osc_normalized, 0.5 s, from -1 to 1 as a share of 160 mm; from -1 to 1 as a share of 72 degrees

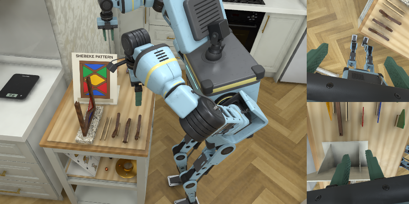R 475 -492 1182, 0 1 -100, -100 0 0, 30. L 402 141 1324, 1 -1 -100, 0 -100 1, 110. Base. Camera 485 782 1919, -16 -69 -71, -98 19 4

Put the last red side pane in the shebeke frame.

[0.046, -0.155, -0.197, -0.004, -0.001, 0.476, 0.45, 0.000, 0.000, 0.000, 0.000, 0.000, 0.000, -1.00, 0.000, 0.000, 0.000]
